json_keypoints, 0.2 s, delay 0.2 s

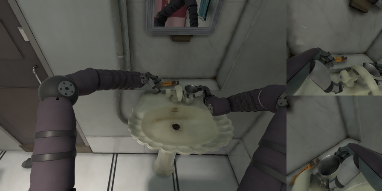R 737 -274 960, 59 59 -55, 71 -71 0, 65, tips 15 1 140, 21 81 141, 4 81 140, -12 78 136, -27 79 121. L 747 -92 989, 1 -76 -64, -100 0 -1, 57, tips 15 -6 139, 21 -78 141, 4 -78 141, -12 -79 136, -28 -81 121. Camera 56 0 1590, 72 1 -70, 2 -100 0
{"right": {"points": [666.4, -345.3, 1026.1, 707.5, -244.3, 960.4, 767.4, -304.1, 960.5], "thumb": [15.4, 1.5, 139.8], "index": [21.0, 80.7, 140.7], "middle": [4.2, 81.4, 140.1], "ring": [-12.1, 77.6, 135.8], "little": [-27.1, 79.2, 120.9]}, "left": {"points": [746.2, -0.5, 1066.2, 708.3, -92.4, 988.7, 785.5, -92.1, 989.1], "thumb": [15.4, -6.0, 139.2], "index": [21.3, -78.2, 140.5], "middle": [3.8, -78.3, 140.5], "ring": [-12.3, -79.0, 135.9], "little": [-27.9, -81.3, 121.0]}}

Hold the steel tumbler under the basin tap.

{"right": {"points": [666.5, -345.8, 1043.8, 713.2, -250.4, 978.2, 762.0, -299.1, 978.3], "thumb": [15.4, 20.8, 138.9], "index": [20.1, 66.8, 138.7], "middle": [4.1, 74.3, 139.1], "ring": [-12.1, 74.4, 135.8], "little": [-27.1, 76.2, 120.9]}, "left": {"points": [746.1, -0.7, 1066.3, 708.1, -92.6, 988.7, 785.6, -92.3, 989.1], "thumb": [15.5, -5.8, 139.2], "index": [21.2, -77.5, 140.5], "middle": [3.9, -77.8, 140.5], "ring": [-12.3, -78.4, 136.0], "little": [-27.8, -80.6, 121.0]}}
